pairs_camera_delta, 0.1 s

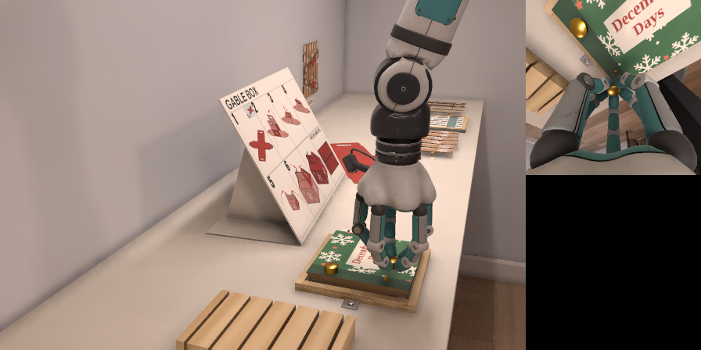R 187 119 780, 3 95 32, 92 11 -39, 17, tips 0 -16 146, 16 -5 146, 11 13 146, -9 14 146, -15 -5 146. Camera 1244, -2 -95 -32

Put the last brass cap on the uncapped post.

position x=-1 y=+2 z=+0 rotation rx=-0.2 ry=-0.2 rz=+0.2 grip=-15 thumb thumb_x=+0 thumb_y=+10 thumb_z=-5 index index_x=-15 index_y=+5 index_z=-9 middle middle_x=-9 middle_y=-14 middle_z=-9 ring ring_x=+9 ring_y=-10 ring_z=-8 little little_x=+14 little_y=+5 little_z=-8
